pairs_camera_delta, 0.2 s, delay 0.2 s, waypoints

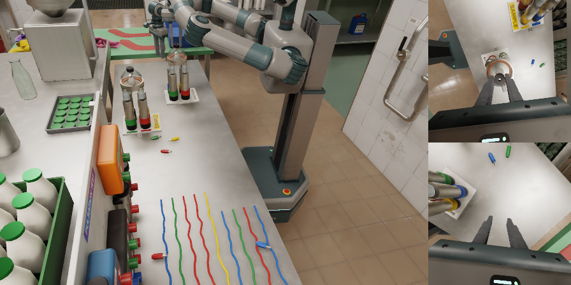R -327 -534 1746, -3 77 64, -69 -48 55, 41. L -198 -517 1505, -4 77 64, -99 5 -12, 31. Base. Camera 888, 4 -77 -64

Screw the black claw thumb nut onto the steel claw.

R: position x=+0 y=+0 z=+0 rotation rx=-0.1 ry=-0.1 rz=+0.1 | L: position x=-1 y=+1 z=+2 rotation rx=-2.4 ry=+49.2 rz=+40.5 grip=-7 | base forward=+0 left=+0 turn_left=+0.0
